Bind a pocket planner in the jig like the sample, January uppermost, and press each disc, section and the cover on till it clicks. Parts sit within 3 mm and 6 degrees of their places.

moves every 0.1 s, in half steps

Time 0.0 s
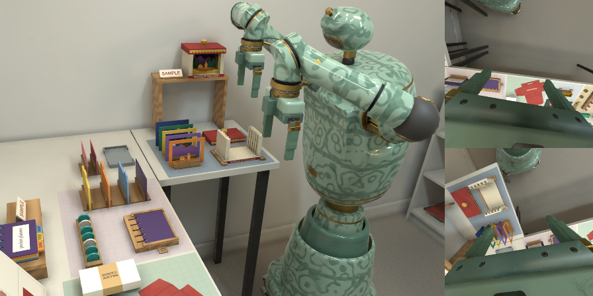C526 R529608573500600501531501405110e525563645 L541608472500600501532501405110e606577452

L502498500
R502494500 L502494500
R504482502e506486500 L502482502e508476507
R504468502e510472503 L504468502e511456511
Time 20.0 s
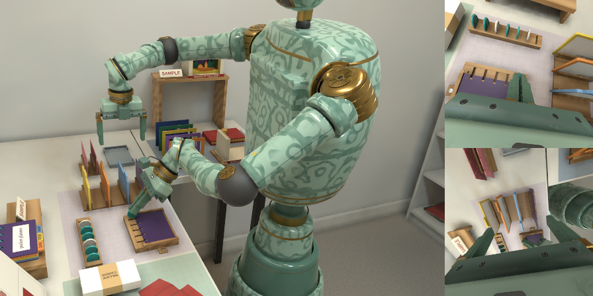C526 R437641533500600500592500540110e461588602 L451677494441577474460500592003e518620447

L500502502
L500504502
L500506502
L500508500
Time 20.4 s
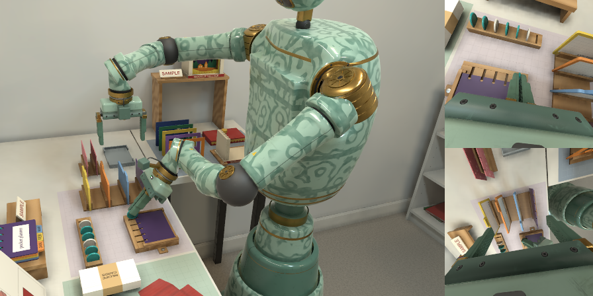C526 R437641533500600500592500540110e461588602 L450678494441577474460501592003e518620447

L502506498
L502504496
L500504502
L500504506
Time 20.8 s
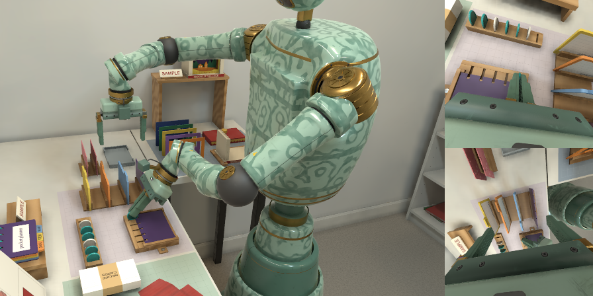C526 R437641533500600500592500540110e461588602 L450679494441577474460501592003e518621447

L500502504
L500504500
L498514498
L496520496
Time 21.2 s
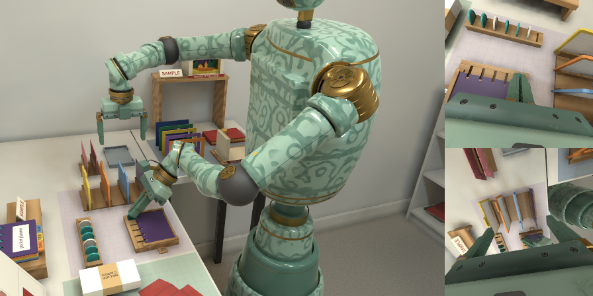C526 R438641533500600500592500540110e461588602 L450680494440576474460500592003e518621448

L494522496
R496502500 L496520496
L498508498
L502496500
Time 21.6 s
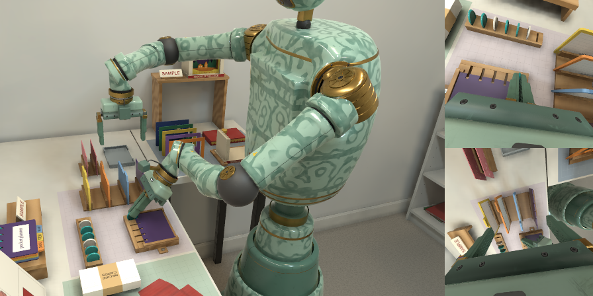C526 R437641533500600500592500540110e461588602 L450680494441576474460501592003e518621448

L502494500
hold
hold
hold
L500498500
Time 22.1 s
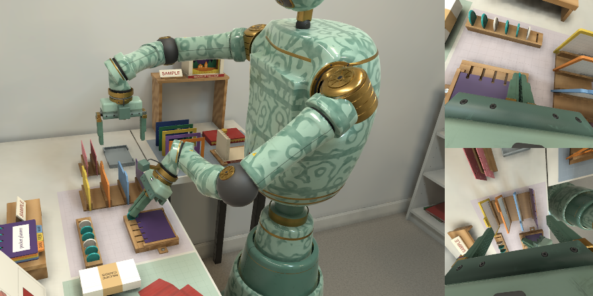C526 R437641533500600500592500540110e461588602 L450679494441577474460500592003e518621448

hold
hold
hold
L500502500
L500504500500500500513
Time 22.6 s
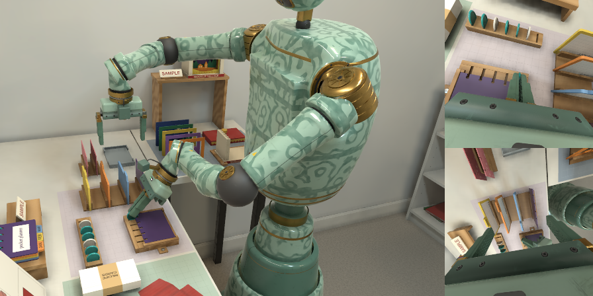C526 R437641533500600500592500540110e461588602 L450679494441577474460500592003e518621448

L502502500
hold
hold
L500498500
L500490500
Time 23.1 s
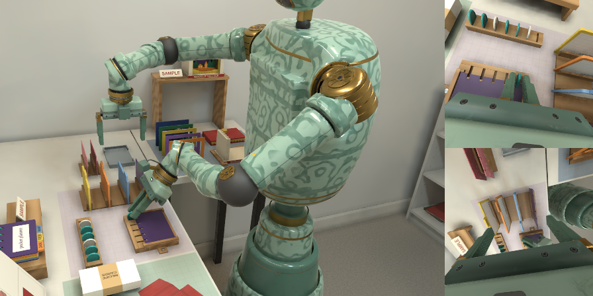C526 R437641533500600500592500540110e461588602 L450679494441577474460500592016e518621448

L494478498
L479468488
L463464477
L443476462
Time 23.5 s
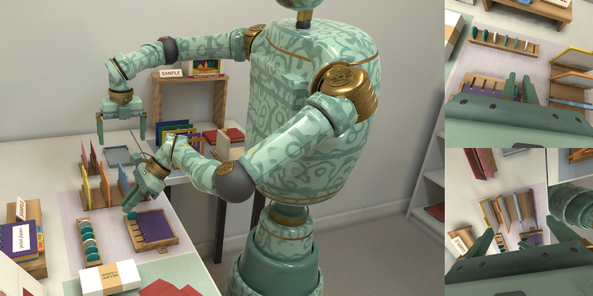C526 R437641533500600500592500540110e461588602 L444673490441577474460500592016e516618446

L429494451
L422502444
L424506447
L439506456
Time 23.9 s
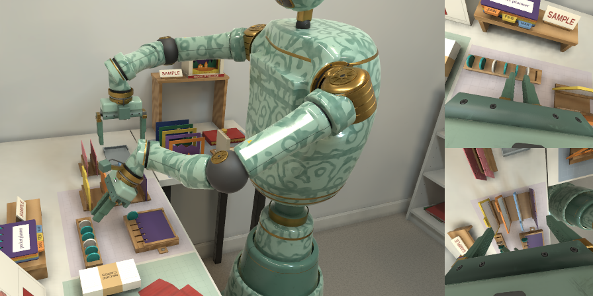C526 R437641533500600500592500540110e461588602 L427673479441577474460501592016e512612447

L460504471
L481500485
hold
hold
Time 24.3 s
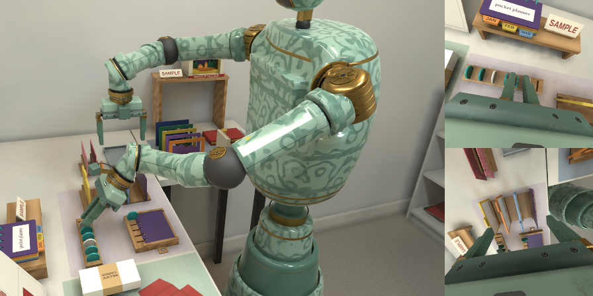C526 R437641533500600500592500540110e461588602 L423674476441577474460500592016e510610448

hold
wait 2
L500506500
L500514502
L502522502
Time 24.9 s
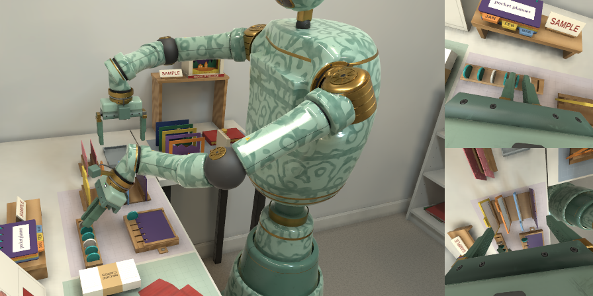C526 R437641533500600500592500540110e461588602 L423675476441577474460500592016e510611449

L502526500
L502524500
L502516500
L500506500
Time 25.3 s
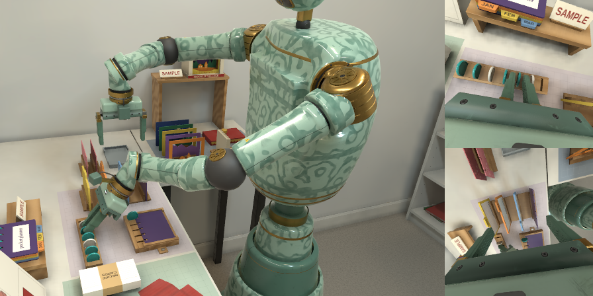C526 R437641533500600500592500540110e461588602 L423680476441577474460500592016e511613451

hold
hold
L502498500500500500484
hold
hold
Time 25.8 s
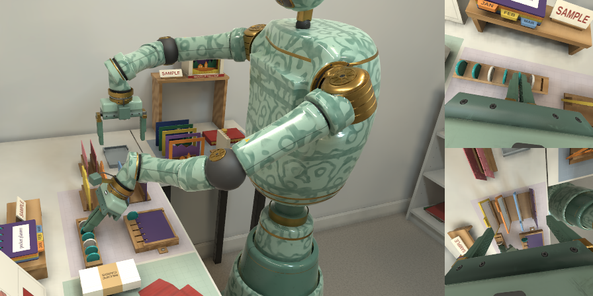C526 R437641533500600500592500540110e461588602 L423681476441577474460500592003e511613451

L500500500
L500498500
L500488500
L504474500e497484486
L518466507
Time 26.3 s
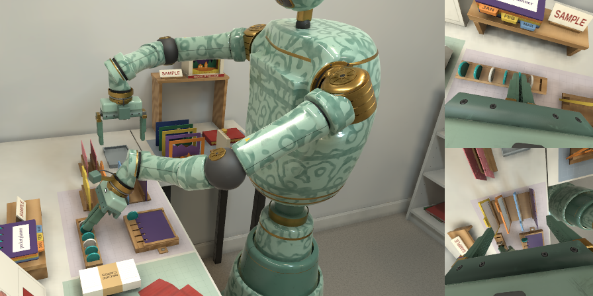C526 R437641533500600500592500540110e461588602 L423678476441576474460500592003e511611450

L537468515
L562478524
L586490534
L594498539
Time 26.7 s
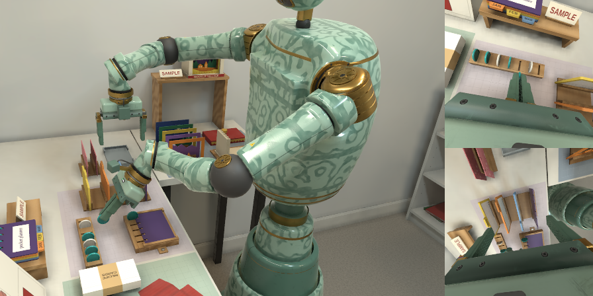C526 R437641533500600500592500540110e461588602 L437673481441576475461500592003e515613442

L590502538500500498500
L570510531
L547518519
L525518510
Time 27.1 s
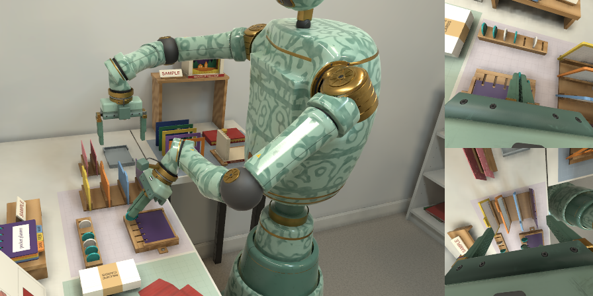C526 R437641533500600500592500540110e461588602 L452675488441577475461500592003e520619441

L508512503
L502506502
hold
hold
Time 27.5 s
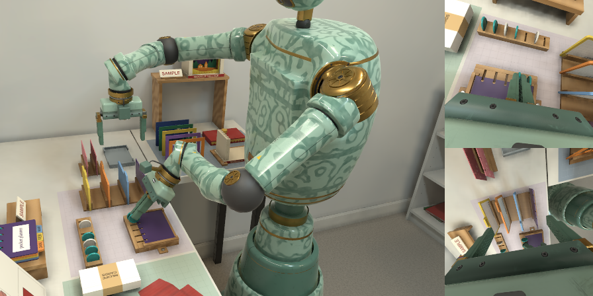C526 R437641533500600500592500540110e461588602 L453677488442577475461501592003e520620441

hold
hold
L502506500
L502512500
L504510498
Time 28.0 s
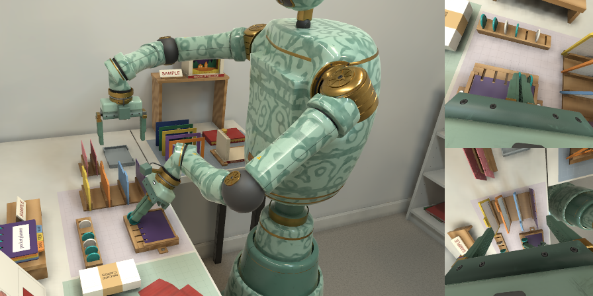C526 R437641533500600500592500540110e461588602 L453679488442577475461501592003e520620442

hold
L500502502
L498502506
L500502504
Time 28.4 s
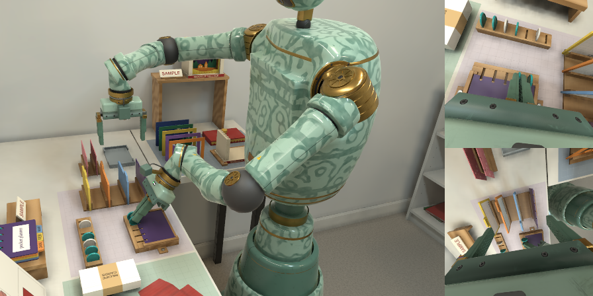C526 R437641533500600500592500540110e461588602 L453679488442577474460501592003e520621442

L500506500
L498514498
L494520496
L494522498
